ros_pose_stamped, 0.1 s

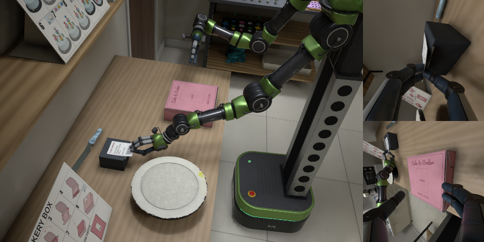R 595 -126 218, 9 70 -71, -2 -71 -71, 74, tips 0 -46 145, 12 44 146, -12 45 146. L 804 437 87, 92 37 -15, -14 -4 -99, 0, tips 0 7 144, 12 -5 146, -12 -6 146. Base. Camera 559 1460 1221, 3 -74 -68, -99 -9 5
right_pose: {position: {x: 0.5949, y: -0.1261, z: 0.2177}, orientation: {x: -0.923, y: 0.025, z: -0.036, w: 0.382}}
right_gripper: {position: 0.0737}
right_thumb: {thumb_x: 0.0000, thumb_y: -0.0460, thumb_z: 0.1453}
right_index: {index_x: 0.0115, index_y: 0.0445, index_z: 0.1462}
right_middle: {middle_x: -0.0115, middle_y: 0.0450, middle_z: 0.1465}
left_pose: {position: {x: 0.8041, y: 0.4367, z: 0.0865}, orientation: {x: -0.626, y: 0.426, z: -0.361, w: 0.544}}
left_gripper: {position: 0.0000}
left_thumb: {thumb_x: 0.0000, thumb_y: 0.0069, thumb_z: 0.1441}
left_index: {index_x: 0.0115, index_y: -0.0054, index_z: 0.1460}
left_middle: {middle_x: -0.0115, middle_y: -0.0059, middle_z: 0.1461}
base: {forward: 0.0000, left: 0.0000, turn_left: 0.000}

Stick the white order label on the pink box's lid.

right_pose: {position: {x: 0.5943, y: -0.1262, z: 0.2180}, orientation: {x: -0.923, y: 0.025, z: -0.036, w: 0.382}}
right_gripper: {position: 0.0734}
right_index: {index_x: 0.0115, index_y: 0.0447, index_z: 0.1462}
right_middle: {middle_x: -0.0115, middle_y: 0.0445, middle_z: 0.1466}
left_pose: {position: {x: 0.7970, y: 0.4367, z: 0.1122}, orientation: {x: -0.636, y: 0.444, z: -0.340, w: 0.532}}
left_thumb: {thumb_x: 0.0000, thumb_y: -0.0036, thumb_z: 0.1391}
left_index: {index_x: 0.0115, index_y: 0.0036, index_z: 0.1416}
left_middle: {middle_x: -0.0115, middle_y: 0.0036, middle_z: 0.1415}
base: {forward: -0.0001, left: 0.0000, turn_left: 0.000}
